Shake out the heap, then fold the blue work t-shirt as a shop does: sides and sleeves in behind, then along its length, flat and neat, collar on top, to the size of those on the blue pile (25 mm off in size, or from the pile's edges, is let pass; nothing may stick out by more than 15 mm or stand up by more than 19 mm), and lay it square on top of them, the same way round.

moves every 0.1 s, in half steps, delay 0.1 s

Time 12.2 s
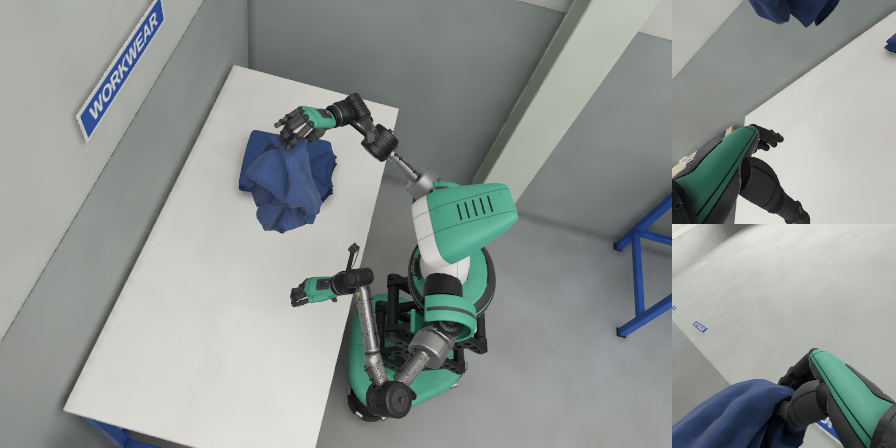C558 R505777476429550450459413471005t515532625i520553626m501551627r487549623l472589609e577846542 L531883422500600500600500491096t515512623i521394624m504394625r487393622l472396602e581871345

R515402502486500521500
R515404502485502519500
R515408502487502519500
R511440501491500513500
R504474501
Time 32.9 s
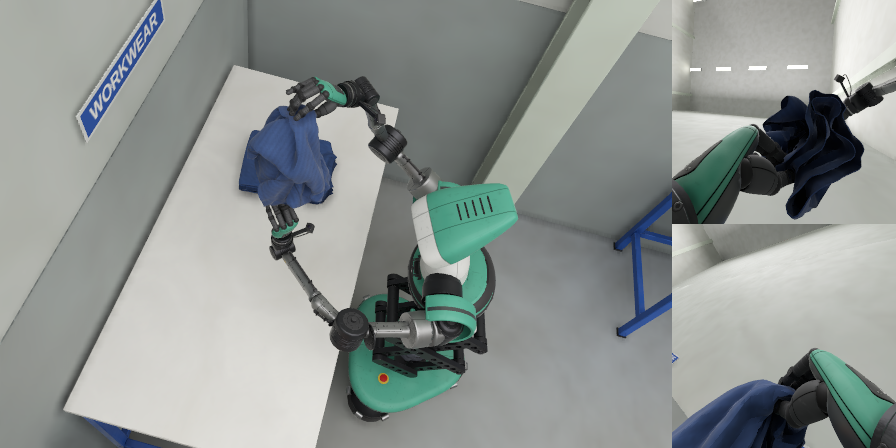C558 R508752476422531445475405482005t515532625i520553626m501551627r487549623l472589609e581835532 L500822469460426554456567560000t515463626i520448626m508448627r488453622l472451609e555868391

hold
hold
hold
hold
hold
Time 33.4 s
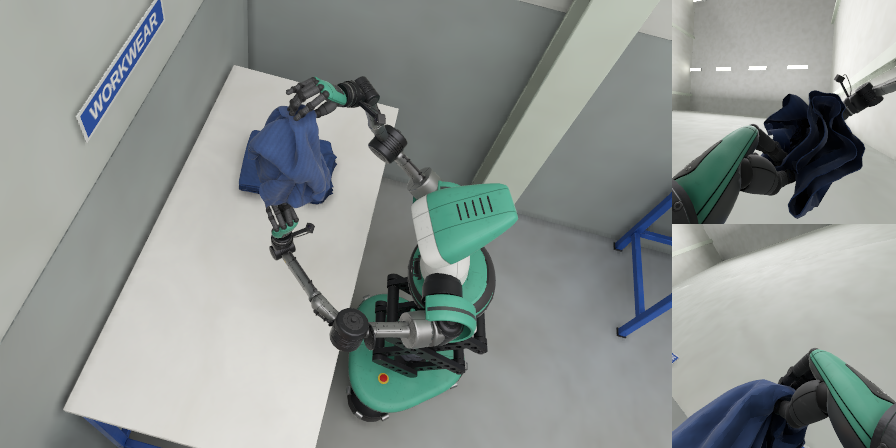C558 R508752476422531445475405482005t515532625i520553626m501551627r487549623l472589609e581835532 L500822469460426554456567560000t515463626i521448626m509447628r488453622l472451609e555868391

hold
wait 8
R504514511500500500500 L503482476489500493500
R507530521501500497500 L507464454481500485500e527464418
R507540529503500495500 L510450436476500482500e543450397
R510538526503498495500 L511452440474500483500
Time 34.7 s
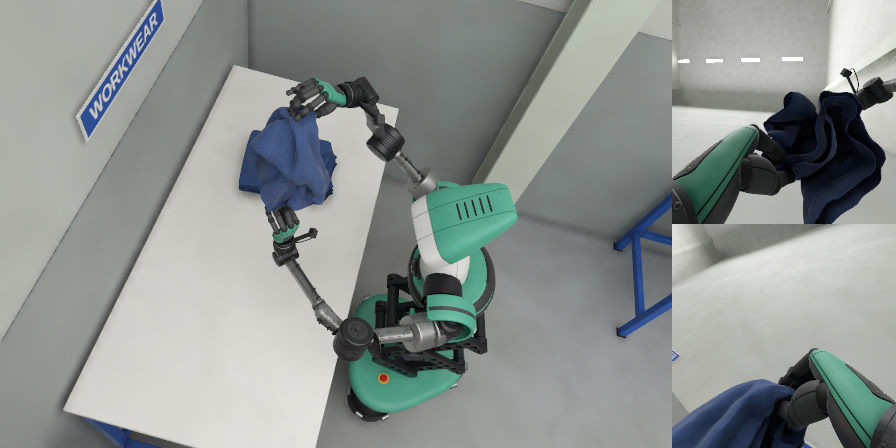C558 R509756479423532445474405481005t515532625i520553626m501551627r487549623l472589609e580837535 L500818464456433560461574554000t515463626i521448626m509448628r488453622l472451609e557865383

R509540529 L509454441474498483500
R507540529503498497500 L508454443475498480500
R505540530503498495500 L507454441475498480500
R507538529503498495500 L509452441473500481500e566474429
R508540527503498495500 L508452443473500481500e566476438
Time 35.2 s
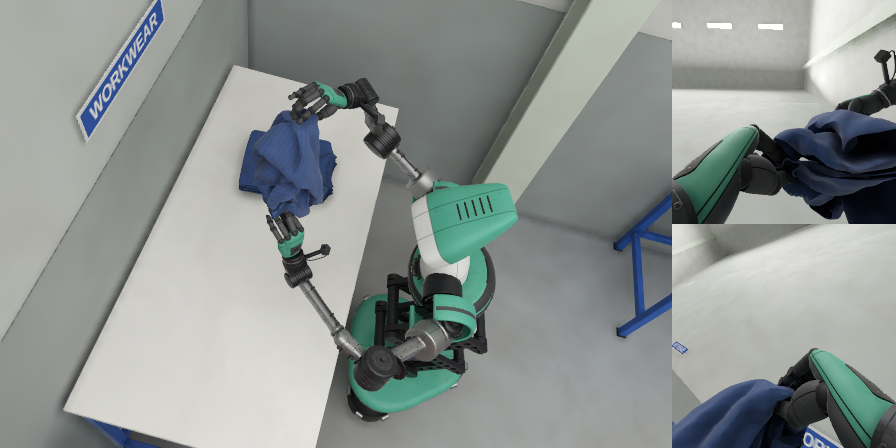C558 R510766486425536445471407479005t515532625i520553626m501551627r487549623l472589609e579846545 L501807450445456571474590536000t515463626i521448626m509448628r488453622l472451609e570857361

R508538525503498497500 L508450445473498481500e565480446
R507538523503498495500 L506448452475498480500e558484457
R506536519503498495500 L504442459475498480500
R506532513505496494500 L504430472478498484500
R504532505506496494500 L504422480481498485500
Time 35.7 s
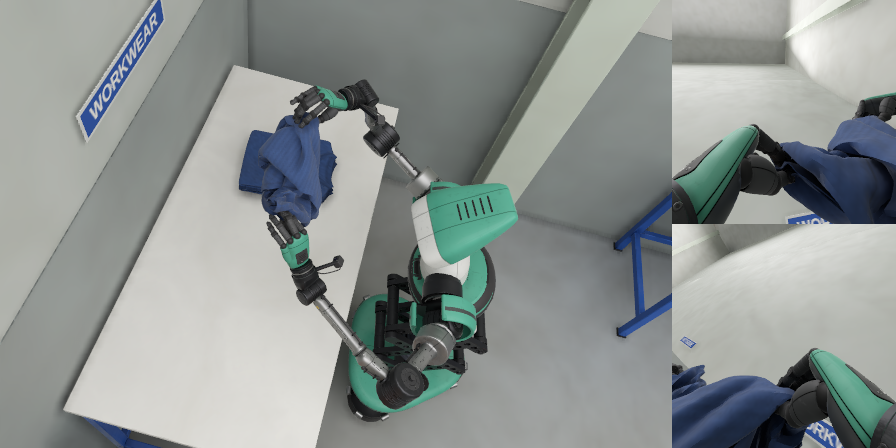C558 R512776491427540445468408477005t515532625i520553626m501551627r487549623l472589609e580853553 L502795438440482578489598515000t515463626i521448626m509448628r488453622l472451609e585852349

R504530501506498494500 L505416490483498486500e516460512
R505528496506498492500 L505410496483500486500e513452521
R504528492506496492500 L503406503481500487500e514440533
R504526492506496492500 L502406506483498486500e522422545
R504526492506498492500 L500410508486498488500e537406560
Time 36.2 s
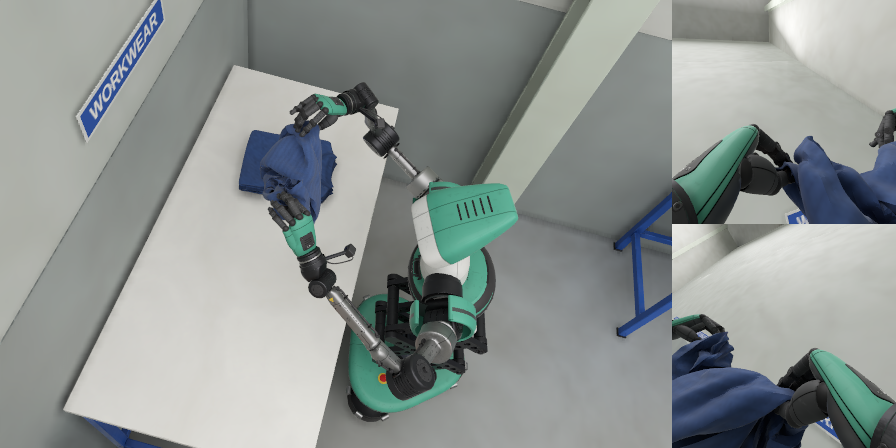C558 R513784490431547445463412471005t515531625i520553626m501551627r487549623l472589609e581856555 L503775436438501579501600500000t515463626i521448626m509448627r488453622l472451609e589842352

R504524492506498492500 L502410508486498488500e536412570
R504524492506498494500 L504412505484498488500e516434572
R503524491506498494500 L501416504484496488500e498452574
R502520493505498494500 L496426501486496488500e488460577
R500518494505498494500 L496438501490498488500e485468580
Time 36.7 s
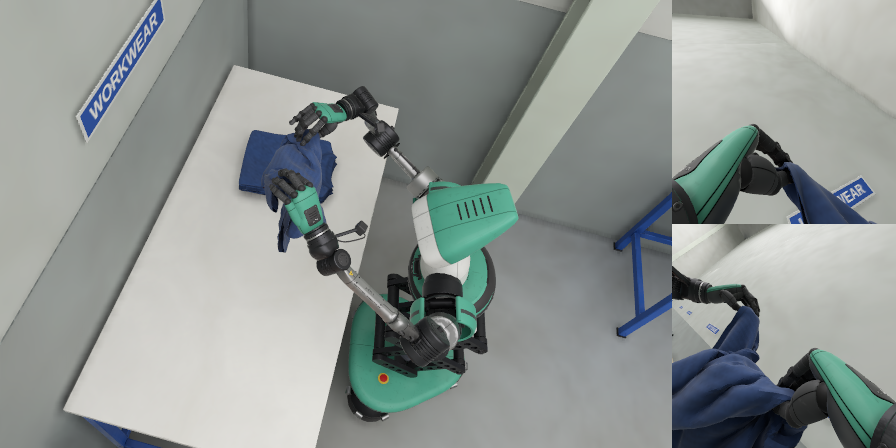C558 R514790489435554447458416466005t515531625i520552626m501551626r487549623l472589609e581858556 L504753437437516576510599487000t515463626i521448626m509448627r488453622l472451609e595823368

R503514497503498497500 L496444501491498490500e476478585
R505514494503498497500 L499450503491498492500e460490594
L500466500e467500571
R500504500501500497500 L502484499499498498500e483502533
Le497500505
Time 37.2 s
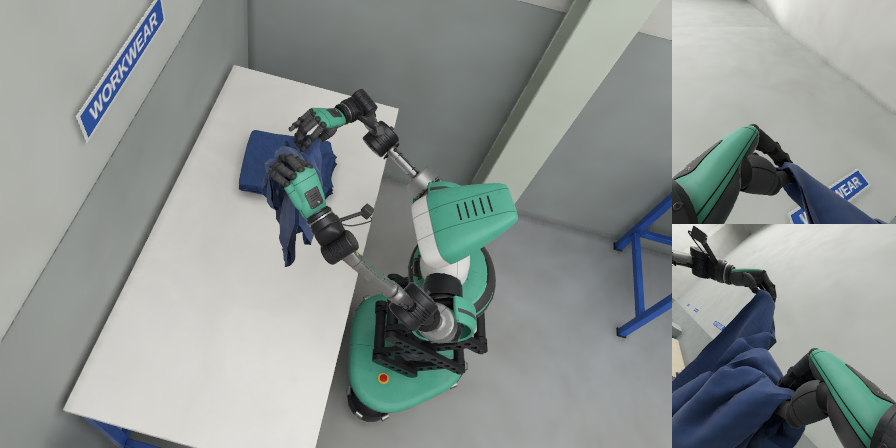C558 R514794488437557447456418464005t515531625i520552626m501551626r487549623l472589609e581859557 L505742438438526574516597480000t515463626i521448626m509448627r488453622l472451609e588819389

hold
hold
hold
L501500502
hold
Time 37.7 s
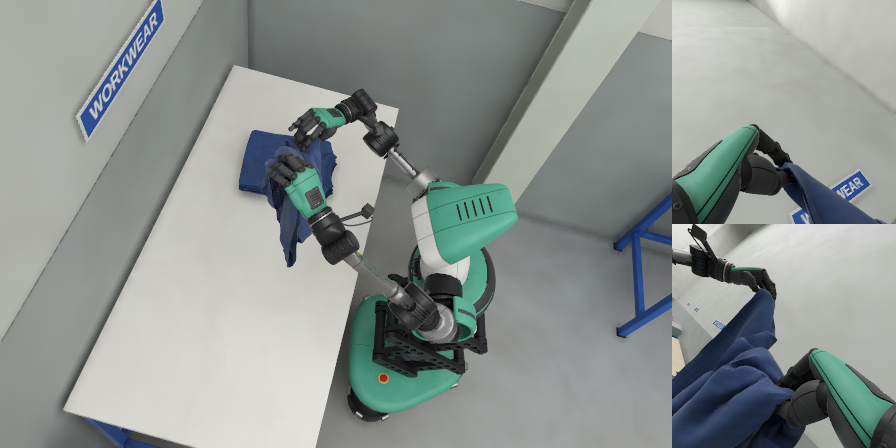C558 R514794488437557447456418463005t515531625i520552626m501551626r487549623l472589609e581859557 L505742437438525574516597481000t515463626i521448626m509448627r488453622l472451609e588819390

hold
L501498497
hold
R502500499
hold
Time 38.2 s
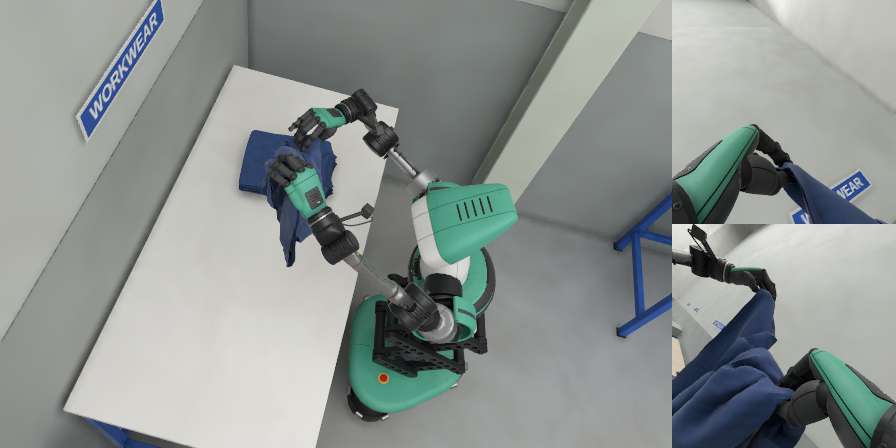C558 R514794488437557447456418463005t515531625i520552626m501551626r487549623l472589609e581859557 L505742437438525574516597481000t515463626i521448626m509448627r488453622l472451609e588819389

hold
hold
hold
hold
hold
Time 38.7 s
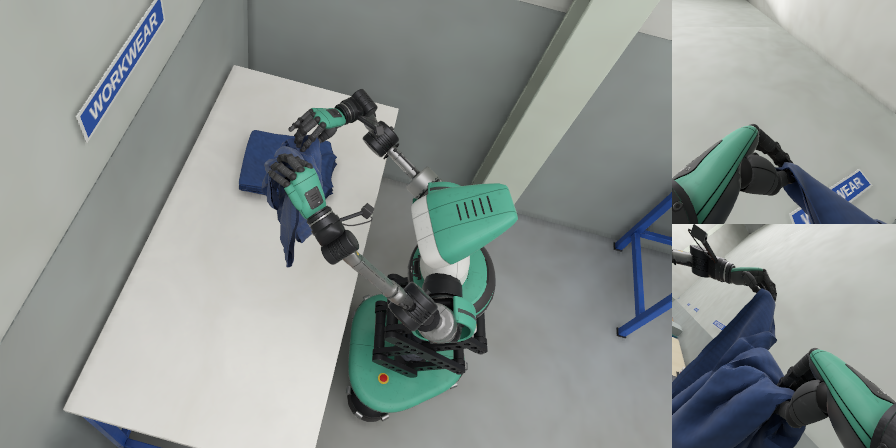C558 R514794488437557447456418463005t515531625i520552626m501551626r487549623l472589609e581859557 L505742437438525574516597481000t515463626i521448626m509448627r488453622l472451609e588819389

hold
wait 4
Ri499479491
Rt503528489i500485494m503494496r500503500
Rt501508497i501504500m502509500r498515501l500498500
Rt499488499i500521500m502522499r499528501l501491501
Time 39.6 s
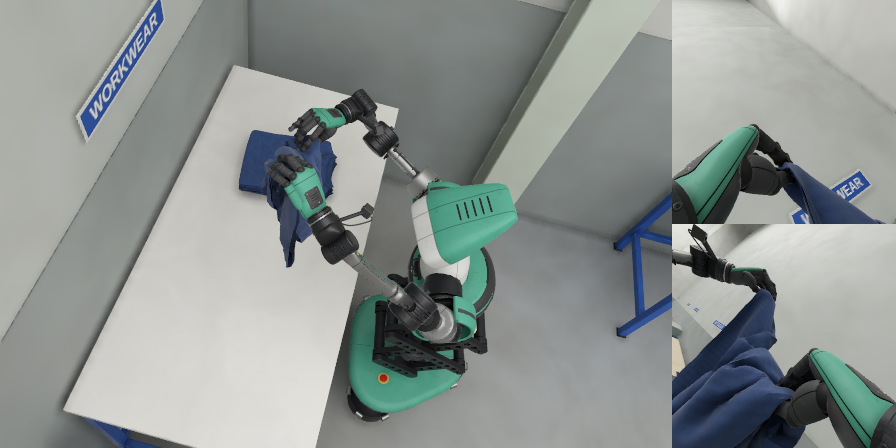C558 R514794488437557447456418463005t516531625i522552626m502551626r487549623l473589609e581859557 L505742437438525574516597481000t515463626i521448626m509448627r488453622l472451609e588819389

Rt499483499i498527499m501522499l501491500
Rt499479500i498523498m501516499r501518499l500496499
Rt500490500i499511498m501511499r501506498l500500499
Rt500496500i500502500m500505500r501503498l500502500
Rt500501500
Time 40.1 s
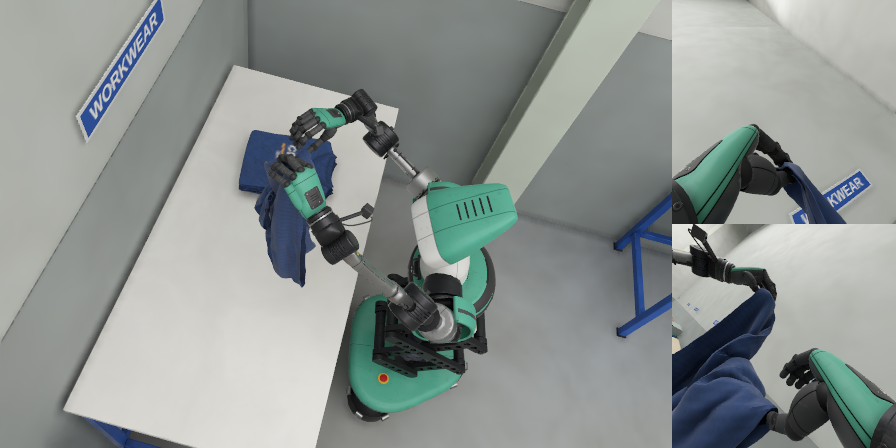C558 R514794488437557447456418463050t515513624i521580625m504577625r487579623l473580609e581859557 L505742437438525574516597481000t515463626i521448626m509448627r488453622l472451609e588819389

Rl500501500
Rt500501500i500501500m500501500r500502500l500502500
R509498510503500497500t500496500i500505500m500505500r500505500l500505500
R520498523506500492500r500505500
R528496535509498489500
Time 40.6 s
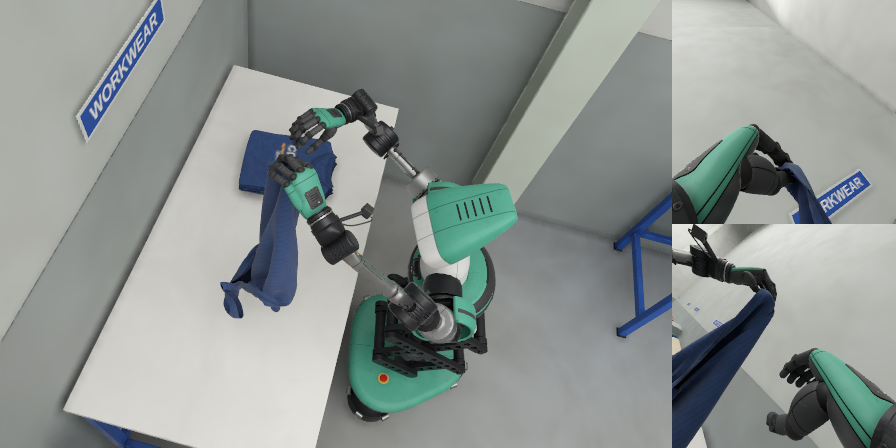C558 R515794488438558448455419463053t515513624i521581626m504581625r487581622l472584610e581858557 L505742437438525574516597481000t515463626i521448626m509448627r488453622l472451609e588819389

R529496539511498488500
R529496539513500488500
R528498537513500488500
R527520533509500489500e522498523
R528548531506502492500
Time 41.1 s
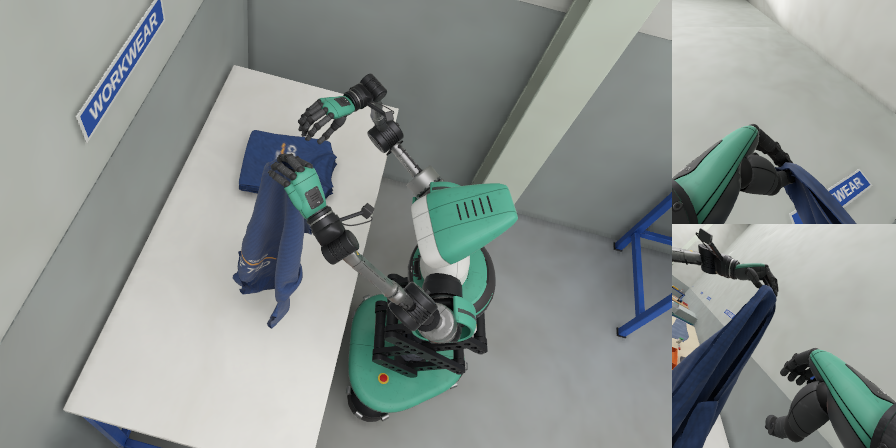C558 R522794497444569453448427456059t515510624i521584626m504584625r487585621l473587610e585854559 L505742437438525574516597481000t515463626i521448626m509448627r488453622l472451609e588819389

R527568533503504495500
R529574533503504497500
R528574531503504497500
R528574529503504495500
R528572529503504495500
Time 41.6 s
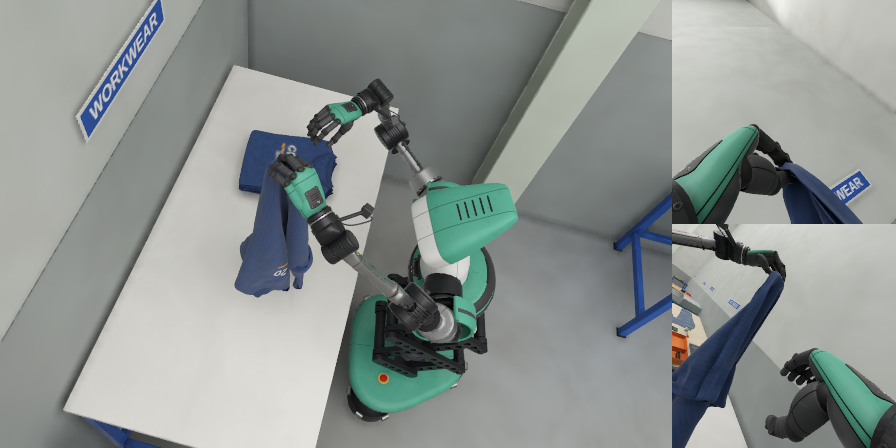C558 R528810506446572457444431455059t515510624i521584626m504584625r487585621l473587610e593865570 L505742438438525574516597481000t515463626i521448626m509448627r488453622l472451609e588819389

R528572529503504495500
R528572529503504495500
R528574531503504495500e583530539
R529574533503502497500
R528572531503502497500
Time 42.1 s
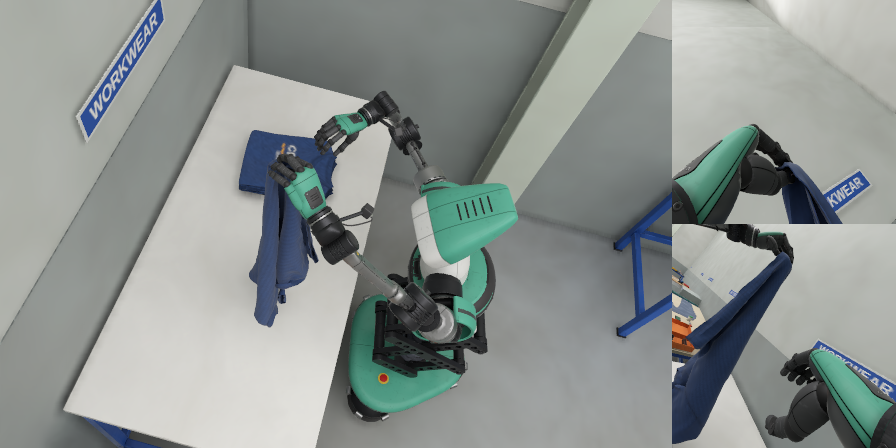C558 R535828513446575461440434456059t515510624i521584626m504584625r487585621l473587610e609876581 L505742437438525574516597481000t515463626i521448626m509448627r488453622l472451609e588819389

R521552521503502497500
R509524510
hold
hold
hold
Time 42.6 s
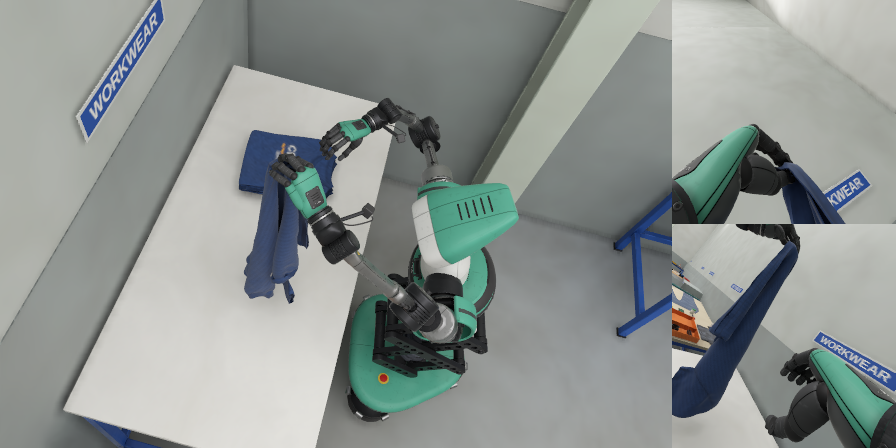C558 R539839518447576463438435456059t515510624i521584626m504584625r487585621l473587610e625878585 L505742437438525574516597481000t515463626i521448626m509448627r488453622l472451609e588819389

hold
hold
hold
hold
hold
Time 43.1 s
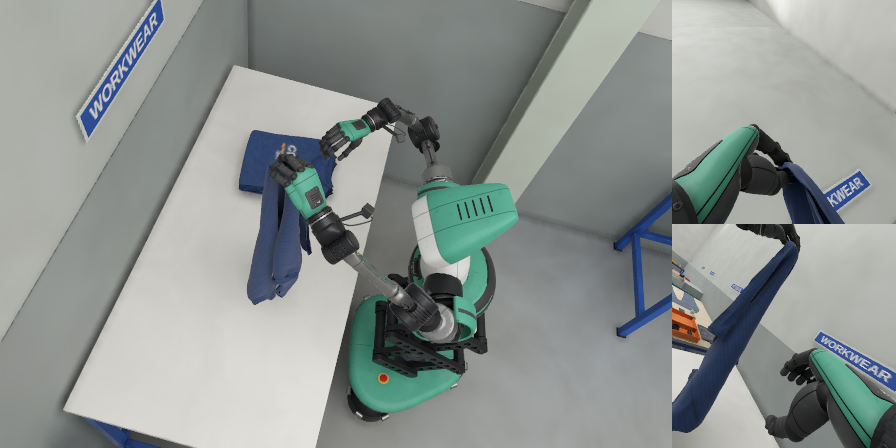C558 R539839518447576463438435456059t515510624i521584626m504584625r487585621l473587610e625878585 L505742437438525574516597481000t515463626i521448626m509448627r488453622l472451609e588819389

hold
hold
hold
hold
hold
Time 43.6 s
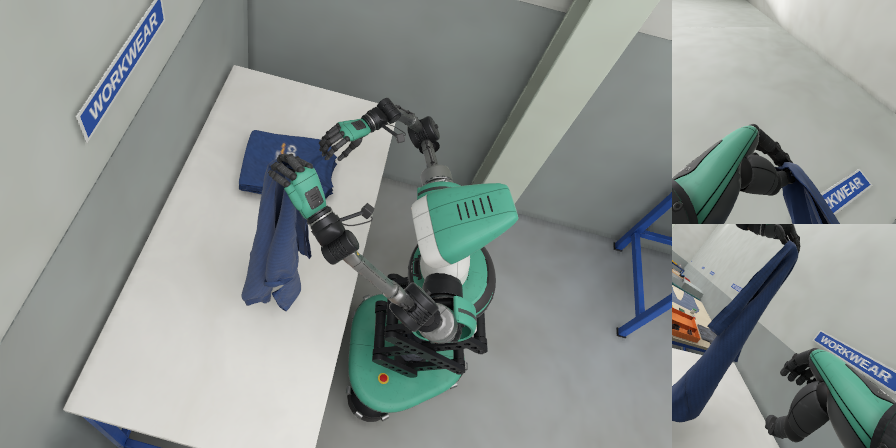C558 R539839518447576463438435456059t515510624i521584626m504584625r487585621l473587610e625878585 L505742437438525574516597481000t515463626i521448626m509448627r488453622l472451609e588819389

hold
hold
hold
hold
hold
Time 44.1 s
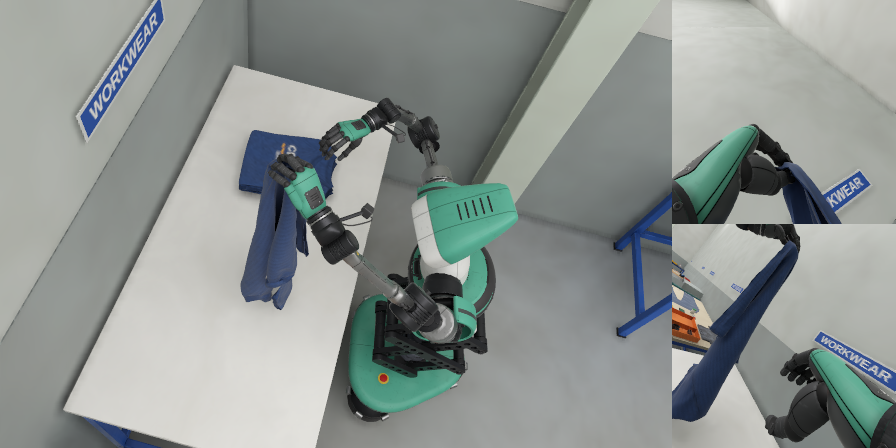C558 R539839518447576463438435456059t515510624i521584626m504584625r487585621l473587610e625878585 L505742437438525574516597481000t515463626i521448626m509448627r488453622l472451609e588819389

hold
hold
hold
hold
hold
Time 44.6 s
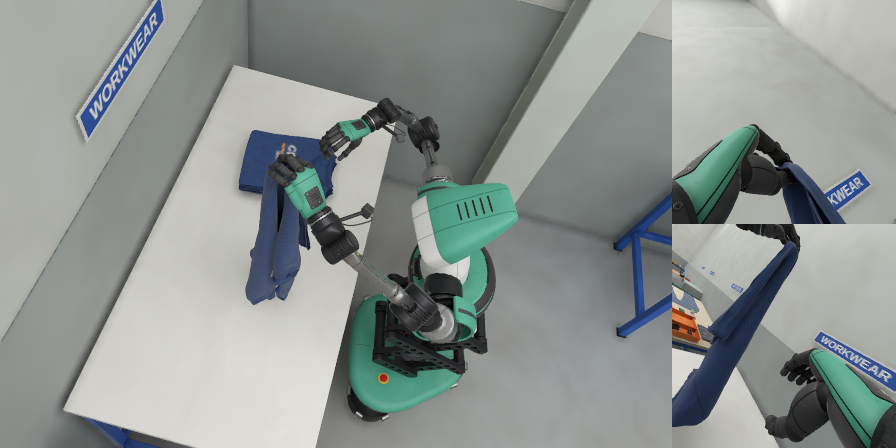C558 R539839518447576463438435456059t515510624i521584626m504584625r487585621l473587610e625878585 L505742437438525574516597481000t515463626i521448626m509448627r488453622l472451609e588819389

hold
hold
hold
hold
hold
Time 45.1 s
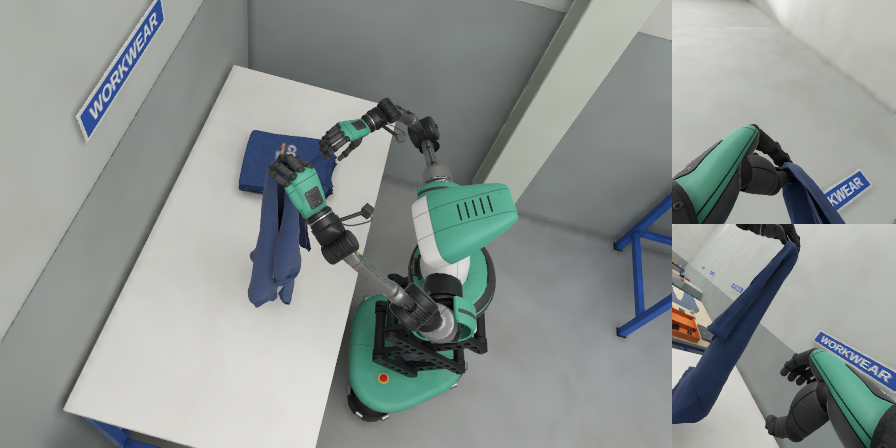C558 R539839518447576463438435456059t515510624i521584626m504584625r487585621l473587610e625878585 L505742437438525574516597481000t515463626i521448626m509448627r488453622l472451609e588819389

hold
hold
hold
hold
hold
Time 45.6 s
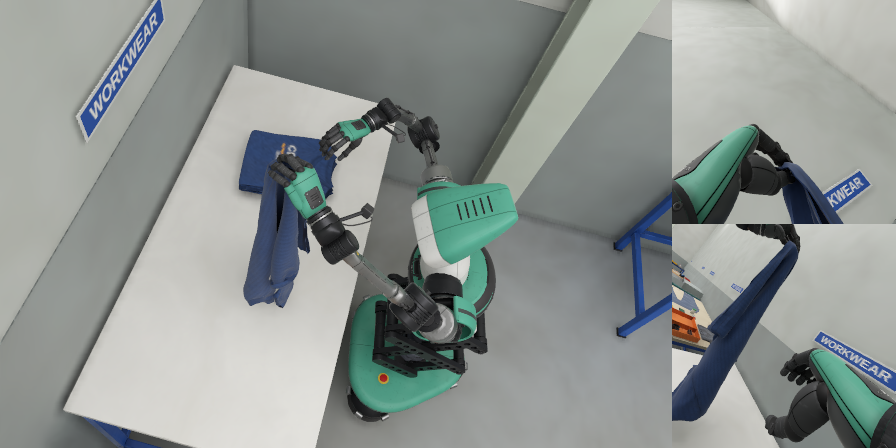C558 R539839518447576463438435456059t515510624i521584626m504584625r487585621l473587610e625878585 L505742437438525574516597481000t515463626i521448626m509448627r488453622l472451609e588819389

hold
hold
hold
hold
hold
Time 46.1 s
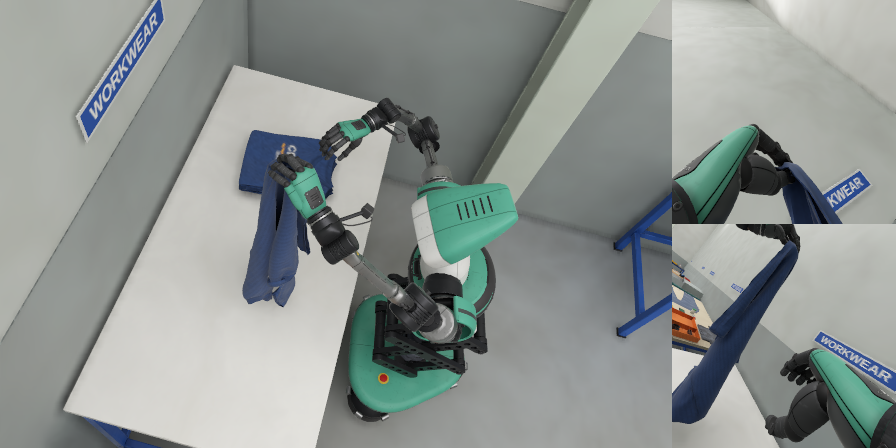C558 R539839518447576463438435456059t515510624i521584626m504584625r487585621l473587610e625878585 L505742437438525574516597481000t515463626i521448626m509448627r488453622l472451609e588819389

hold
hold
hold
hold
hold
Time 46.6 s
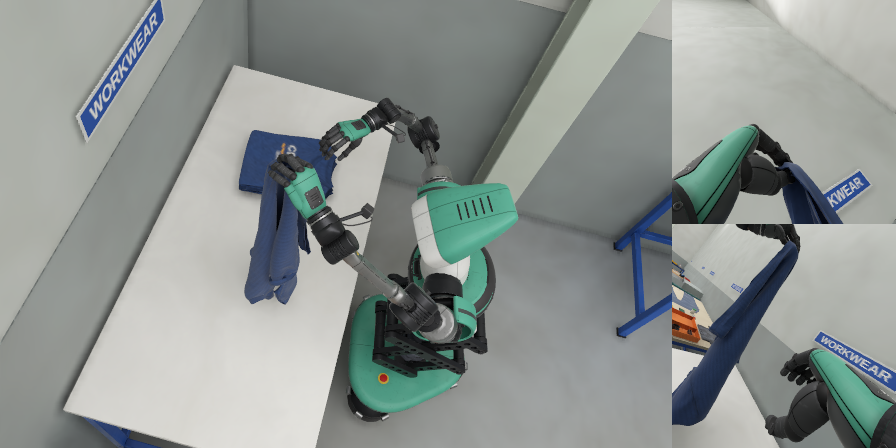C558 R539839518447576463438435456059t515510624i521584626m504584625r487585621l473587610e625878585 L505742437438525574516597481000t515463626i521448626m509448627r488453622l472451609e588819389

hold
hold
hold
hold
hold
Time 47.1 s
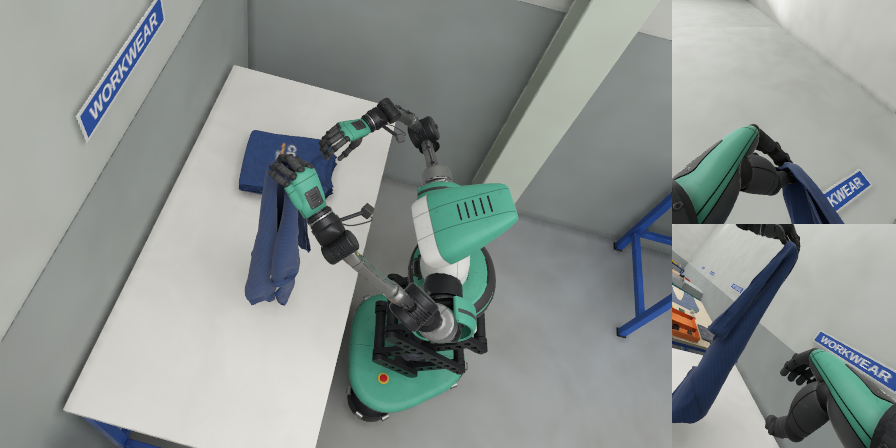C558 R539839518447576463438435456059t515510624i521584626m504584625r487585621l473587610e625878585 L505742437438525574516597481000t515463626i521448626m509448627r488453622l472451609e588819389

hold
hold
hold
hold
hold
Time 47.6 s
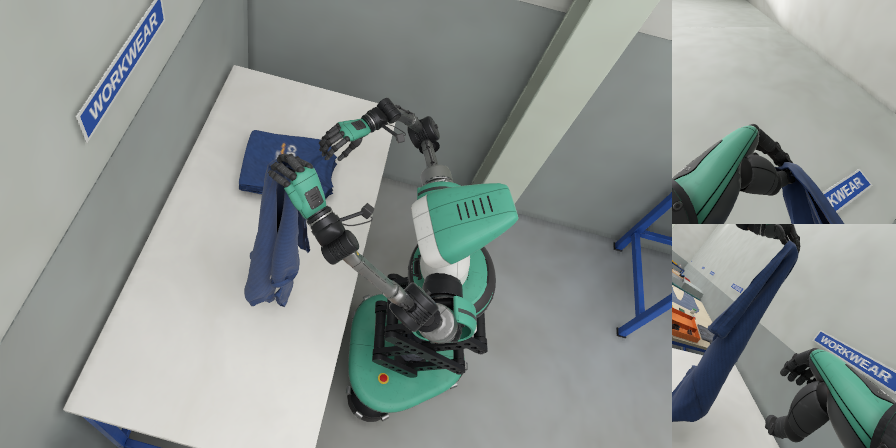C558 R539839518447576463438435456059t515510624i521584626m504584625r487585621l473587610e625878585 L505742437438525574516597481000t515463626i521448626m509448627r488453622l472451609e588819389

hold
hold
hold
hold
hold
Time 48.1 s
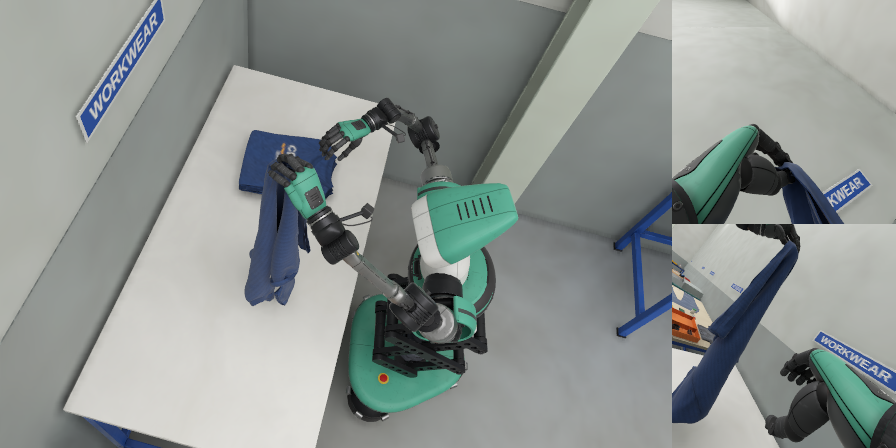C558 R539839518447576463438435456059t515510624i521584626m504584625r487585621l473587610e625878585 L505742437438525574516597481000t515463626i521448626m509448627r488453622l472451609e588819389

hold
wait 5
Re509492503
Re516486503
Re518486503
Re515486502 Le494502508
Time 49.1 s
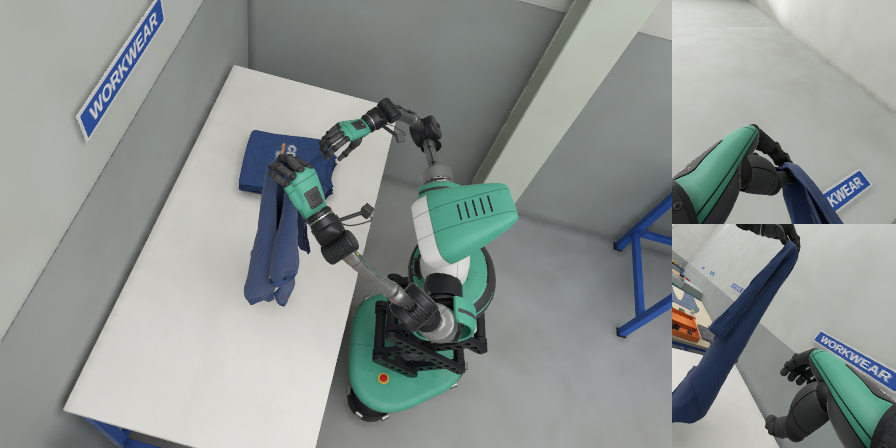C558 R539839518447576463438436456059t515510624i521584626m504584625r487585621l473587610e626876585 L505742437438525574516597481000t515463626i521448626m509448627r488453622l472451609e588818389

hold
Re510494499
hold
R498502494497500503500t500506500i500496500m500495500r500495500l500497500
R491516478489496512500t500507500l500496500
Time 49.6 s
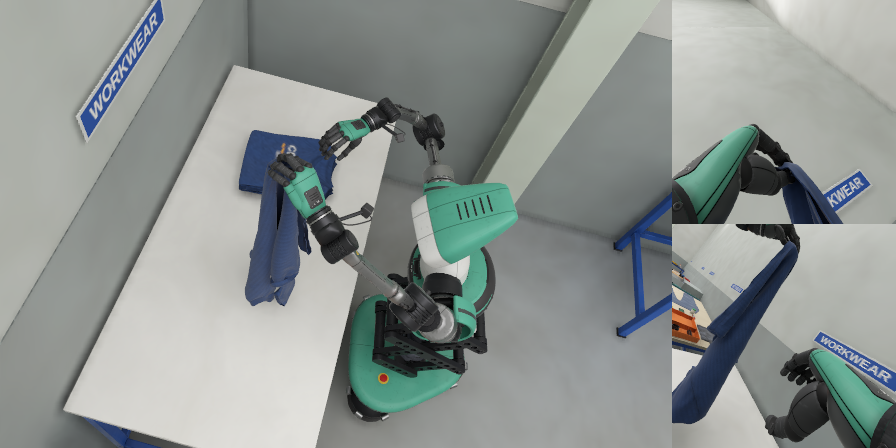C558 R539839518447576463438435456059t515510624i521584626m504584625r487585621l473586610e629874585 L505742438438525574516597481000t515463626i521448626m509448627r488453622l472451609e589818389

R481528464481492520500i500496500m500495500r500495500
R476534457479490525500t500500501i500499500m500499500r500496500l500496500
R476534455477490526500t500506500i500496500m500498500
R478532455477490526500t500499500i500499500r500499500l500501500
R479530458480492523500t500504500i500497500l500499500
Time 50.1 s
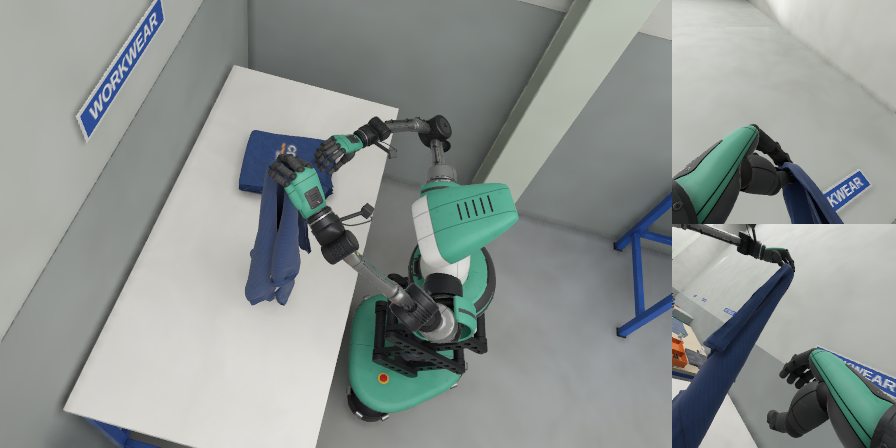C558 R534845508438559448454419464046t515517625i521579626m504578625r487578621l473580610e635876586 L505742437438525574516597481000t515463626i521448626m509448627r488453622l472451609e589818389

R483524465483492520500t500499500m500499500
R486520469486492515500
R487518473488494514500
R487518473489494512500
R490514476491494511500
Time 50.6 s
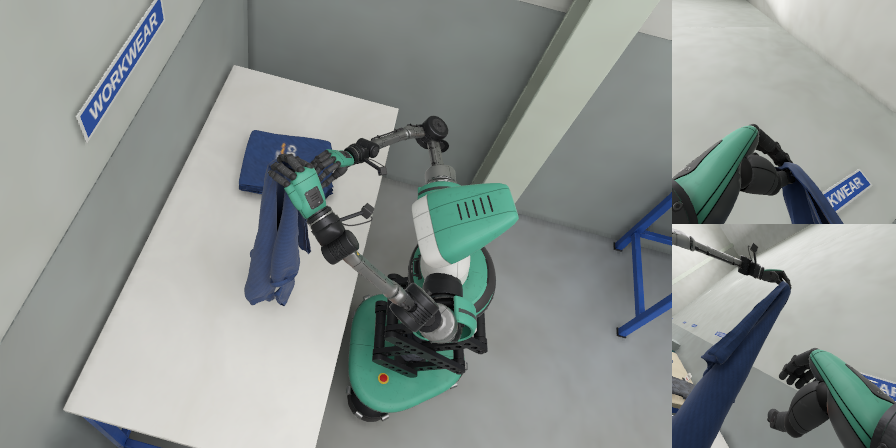C558 R530850499434541437469409473045t515517624i521577626m504577625r487578621l473580610e632878586 L505742437438525574516597481000t515463626i521448626m509448627r488453622l472451609e589818389

R491512484491496511500
R492514488491498511500
R492514488490498509500
R492514481490496509500
R491522471486492515500e455600470
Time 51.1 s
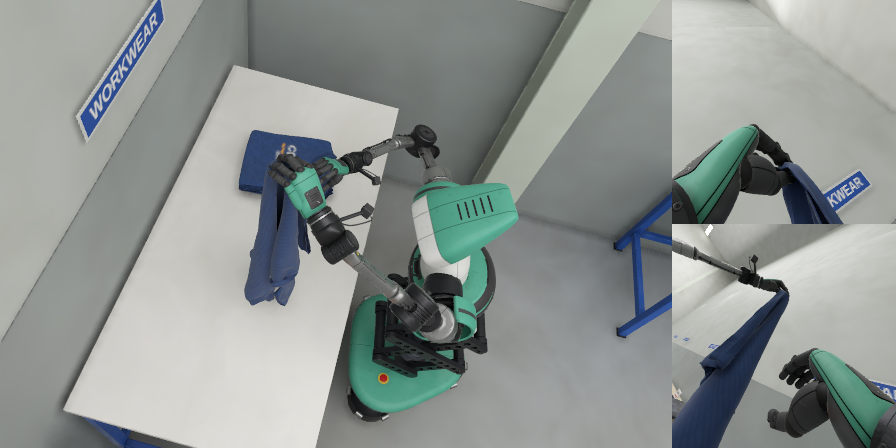C558 R528853495433530433478405479045t515517624i521577626m504577625r487578621l473579610e625889584 L505742437438525574516597481000t515463626i521448626m509448627r488453622l472451609e589818389

R490530461481492520500e447640443
R494532454476492524500
R500532454476496524500
R510530453477498522500
R516528451475498520500
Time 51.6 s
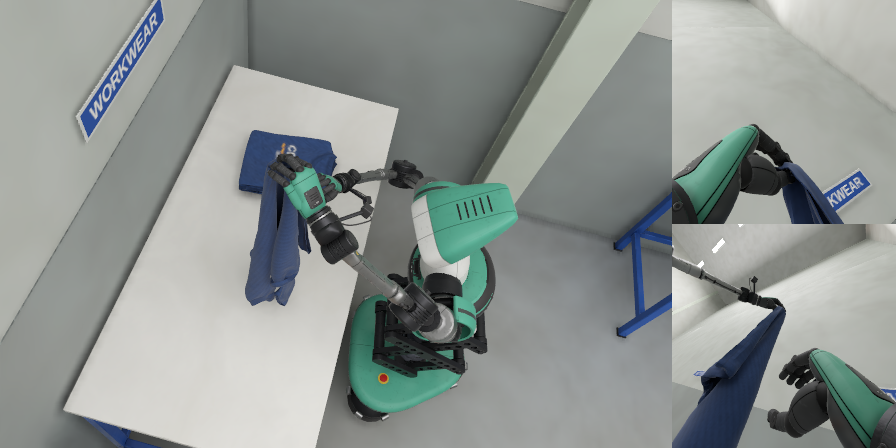C558 R526859485433507426495400495045t515517624i521577626m504577625r487578621l473579610e614921569 L505742437438525574516597481000t515463626i521448626m509448627r488453622l472451609e588818389

R519524452475496520500
R519526452475496520500
R519526452477496522500
R519526452477498522500
R521524452475498522500e535528355
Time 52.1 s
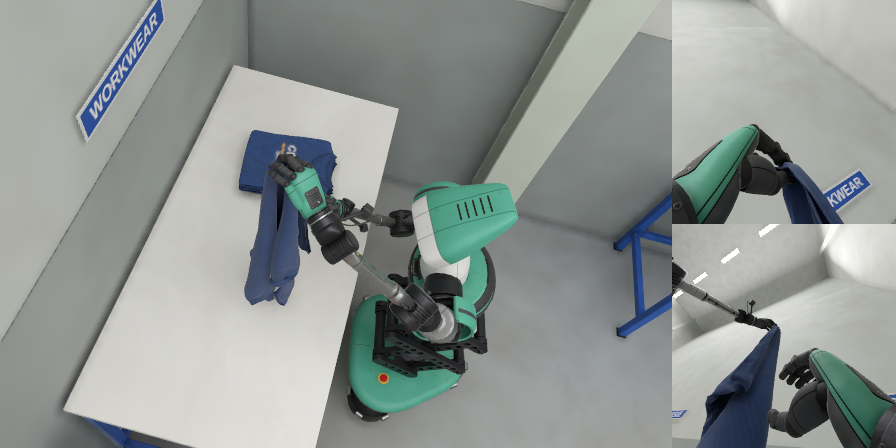C558 R531864473436479426513402516045t515517624i521577626m504577625r487578621l473579610e617949531 L505742437438525574516597481000t515463626i521448626m509448627r488453622l472451609e588818389

R521524452475496520500e534512379
R519524452475496520500e527502404
R516520457479496519500e517496428
R511514474487498512500e509496462
Re503498489
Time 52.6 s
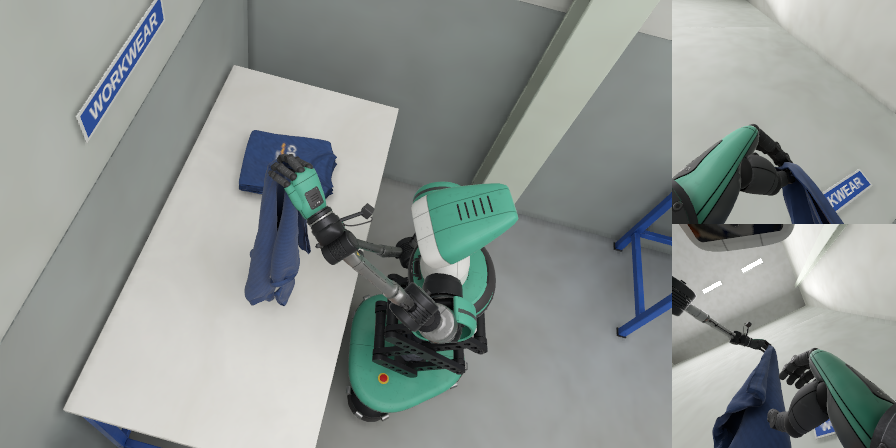C558 R536869462443454432529411535045t515517624i521577626m504577625r487578621l473579610e625952502 L505742437438525574516597481000t515463626i521448626m509448627r488453622l472451609e588819389

hold
hold
hold
hold
hold
hold
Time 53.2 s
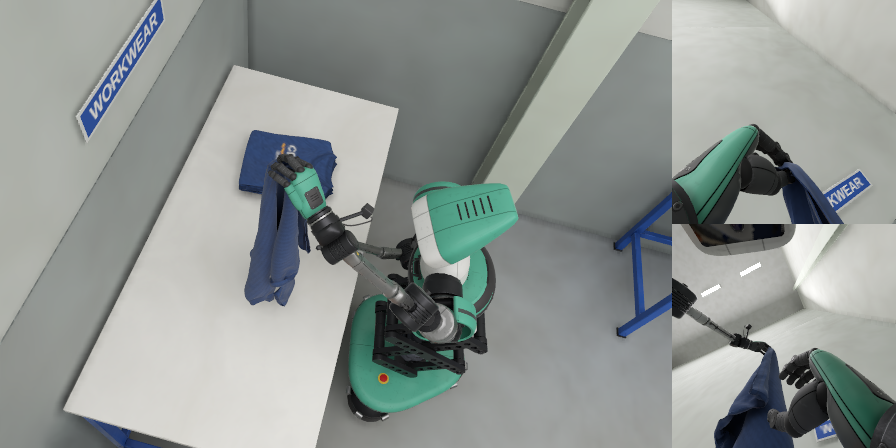C558 R536870462444454432530411536045t515517624i521577626m504577625r487578621l473579610e625952500 L505742437438525574516597481000t515463626i521448626m509448627r488453622l472451609e588819389

hold
hold
hold
hold
R491488486496496501500t500501500i500498500r500497500l500497500e479498498
R481476472493494504500t500507499i500496499m500498499e457492497
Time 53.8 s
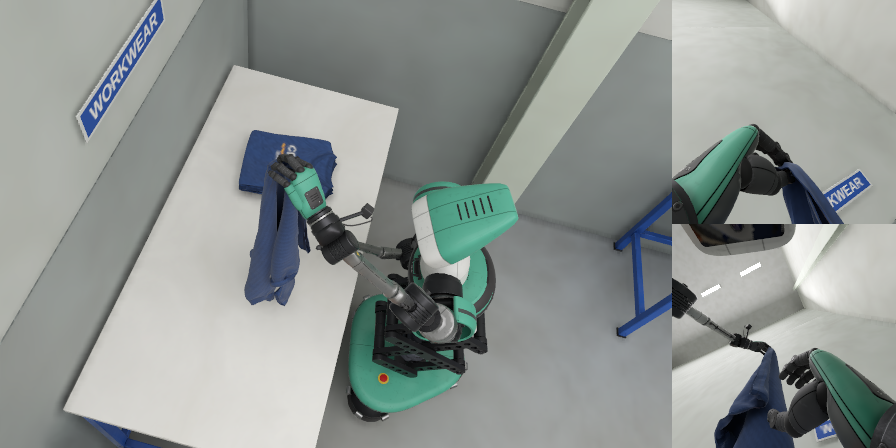C558 R536870462444454432530411536045t515517624i521577626m504577625r487578621l473579610e625952500 L505742437438525574516597481000t515463626i521448626m509448627r488453622l472451609e588819389

R474470462491492505500t500502500i500498500m500498500r500498500l500500499e444488494
R472470463491492505500t500505500i500497500m500498500r500499500l500500499e446484494
R474472464491492505500t500498500i500501500e445482492
R475470466492492507500l500499500e445480492
R476472463492492507500i500501500e446478489
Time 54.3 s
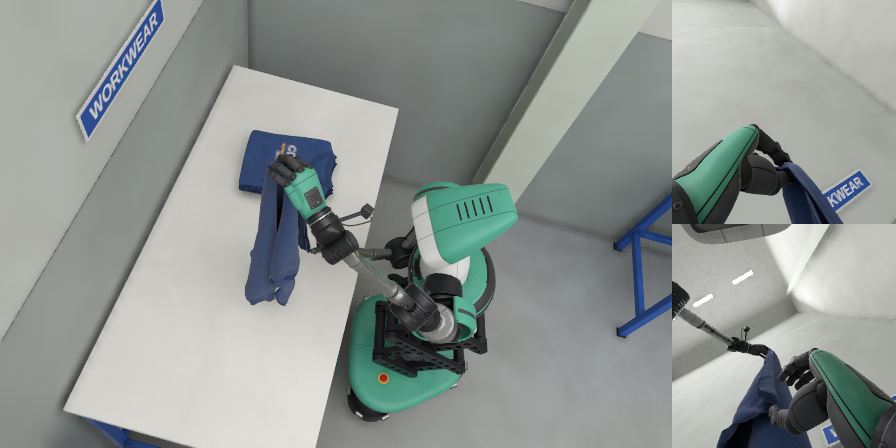C558 R530863454450446432531416544037t515522624i521573625m504575625r487575622l473577609e613949499 L505742437438525574516597481000t515463626i521448626m509448627r488453622l472451609e588819389

R474470464491492505500e448476487
R474470464491492505500e453472477
R475470468493492504500e461470468
R483470478497494503500e471476475
R493470490e482486489
